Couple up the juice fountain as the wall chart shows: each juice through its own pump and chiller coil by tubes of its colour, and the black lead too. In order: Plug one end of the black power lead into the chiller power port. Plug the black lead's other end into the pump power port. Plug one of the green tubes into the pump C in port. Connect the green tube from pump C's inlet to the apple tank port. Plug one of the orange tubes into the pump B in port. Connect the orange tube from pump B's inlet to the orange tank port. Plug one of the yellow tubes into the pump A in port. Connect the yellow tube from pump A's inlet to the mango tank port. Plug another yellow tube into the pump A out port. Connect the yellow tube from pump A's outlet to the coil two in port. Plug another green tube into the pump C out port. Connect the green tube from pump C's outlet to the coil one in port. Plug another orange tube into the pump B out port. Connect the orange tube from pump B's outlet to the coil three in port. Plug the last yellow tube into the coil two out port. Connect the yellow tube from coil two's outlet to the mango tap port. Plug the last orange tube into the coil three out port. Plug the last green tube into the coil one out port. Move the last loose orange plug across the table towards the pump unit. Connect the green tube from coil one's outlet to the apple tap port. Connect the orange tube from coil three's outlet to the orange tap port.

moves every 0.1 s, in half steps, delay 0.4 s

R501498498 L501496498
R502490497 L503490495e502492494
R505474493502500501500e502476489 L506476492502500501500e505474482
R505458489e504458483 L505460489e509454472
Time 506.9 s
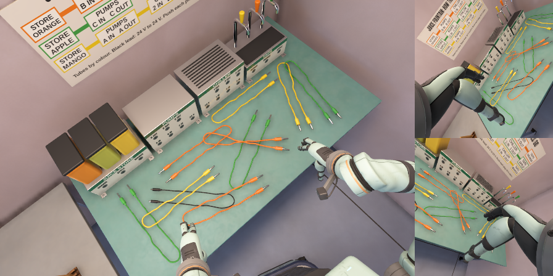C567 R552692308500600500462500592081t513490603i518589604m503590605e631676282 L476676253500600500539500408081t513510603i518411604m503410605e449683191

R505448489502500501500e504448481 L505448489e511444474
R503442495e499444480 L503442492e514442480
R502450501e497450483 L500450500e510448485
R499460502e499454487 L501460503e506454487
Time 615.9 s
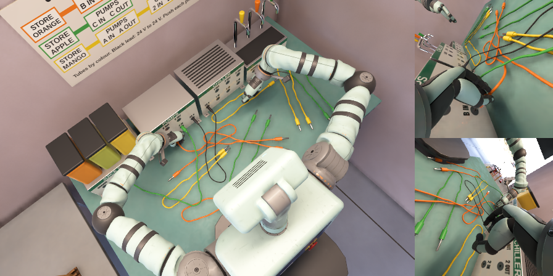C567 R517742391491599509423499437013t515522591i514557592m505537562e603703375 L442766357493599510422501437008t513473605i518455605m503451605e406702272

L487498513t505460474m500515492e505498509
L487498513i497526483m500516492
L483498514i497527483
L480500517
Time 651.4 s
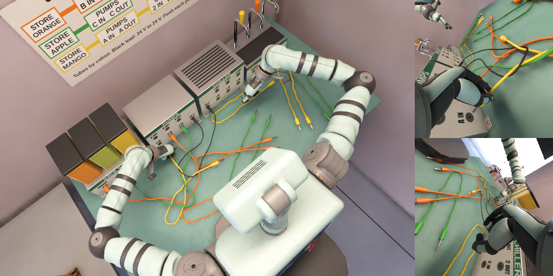C567 R517742391491599509423499437013t515522591i514557592m505537562e603703375 L433766343493599510419501441005t514470605i519455605m503451605e401712256

L488496514502498501500
L490496512
L492498506
L497498500
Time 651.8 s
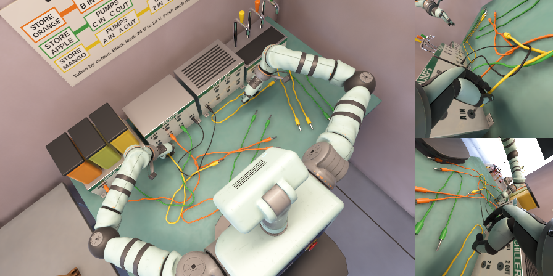C567 R517742391491599509423499437013t515522591i514557592m505537562e603703375 L432766345493599511423501437005t514470605i519455605m503451605e401712257

Lt500485495i498511496m501506498
Lt501483493i498512495m501507497
Lt501481492i498513494
Lt501477490i497515493m500509496
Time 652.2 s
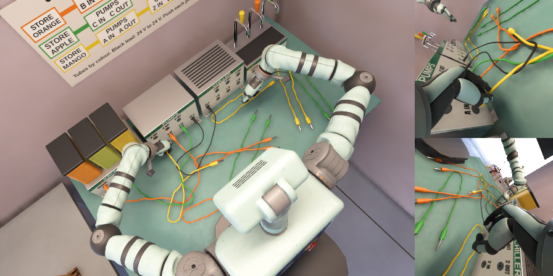C567 R517742391491599509423499437013t515522591i514557592m505537562e603703375 L429766347492599511423501436005t514470605i519455605m503451605e401713258

L499498502t503466481i496523488m500513494
L496498505t503467482i494521489
L491496508t503465481i495522488
L487496513t505462477i496526485m502514493
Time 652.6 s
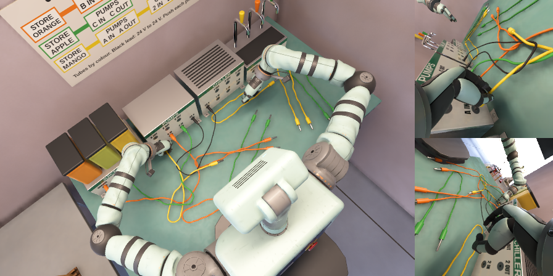C567 R517742391491599509423499437013t515522591i514557592m505537562e603703375 L429766347492599512423501436005t514471604i520456605m504451605e402713258

L487498513t506459473i496529482m502516492
L486498514
L484498516m498516491
L484498516t504459473
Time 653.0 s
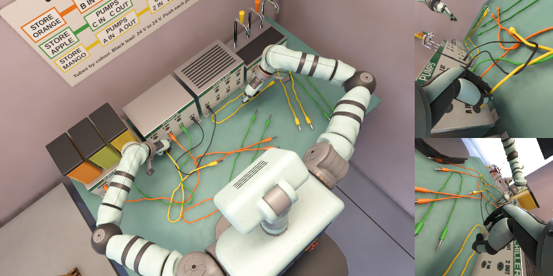C567 R517742391491599509423499437013t515522591i514557592m505537562e603703375 L429766348492599512423501436004t513470604i519456606m502452605e402713259

L489498509
L493498505
hold
hold
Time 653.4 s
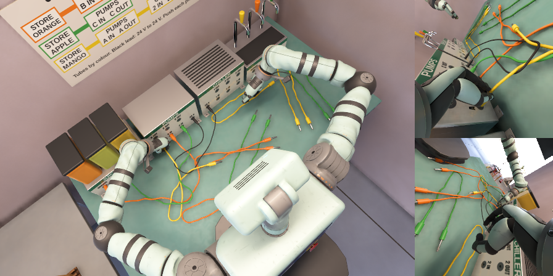C567 R517742391491599509423499437013t515522591i514557592m505537562e603703375 L427766351492599511423501436003t515469604i518456606m505452606e403714262

L496498502
L498498499t502467481i497523487m500512493
L498498499t499487494i499506496m499502497
Lt498504499i500492499m499494499
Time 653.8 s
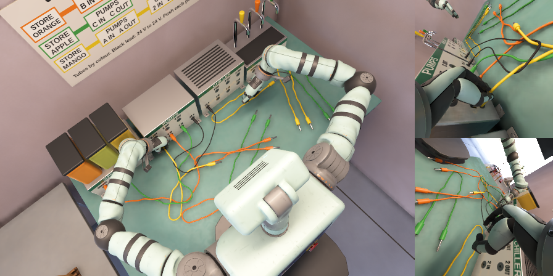C567 R517742391491599509423499437013t515522591i514557592m505537562e603703375 L426766351492599511423501436003t515469604i518456606m504452606e403714262

L498498499t497508500i500489499m499493500
L498494499t497509501i500489500m499494501
L504484495t497507501i499494501m500497501
L509474489t499502500i499499500
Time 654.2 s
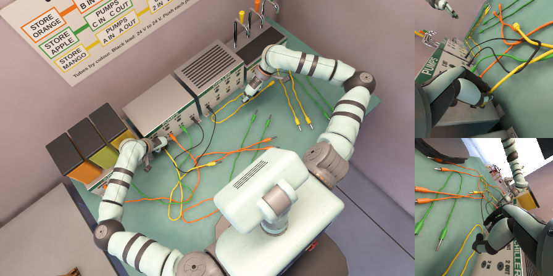C567 R517742391491599509423499437013t515522591i514557592m505537562e603703375 L426766351492599511423501436004t515470604i518455606m505451605e403714262

L522468471t500499500
L536466454i500501500m500501500
L546478442498506499500
L548492439498514499500e488486467
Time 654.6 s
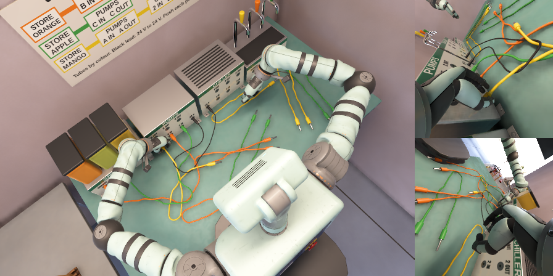C567 R517742392491599508423499437013t515522591i514557592m505537562e603703375 L426765351492599512423501436022t513478604i518443605m503444605e403713261

L535498451498524499500
L520498470497532497500
L513500482497536497500
L511500483497536497500
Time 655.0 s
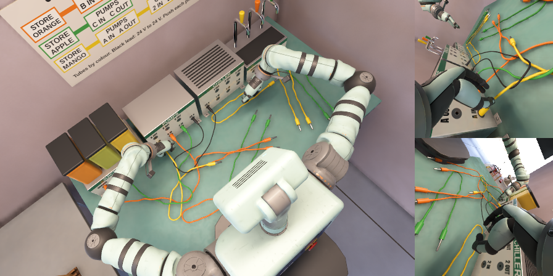C567 R517742391491599509423499437013t515522591i514557592m505537562e603703375 L433759342492599512422501437020t513477604i518444605m504445606e400709254

L508498484496536499500
L508500484496536499500
L510500485498536499500
L508498484497536500500
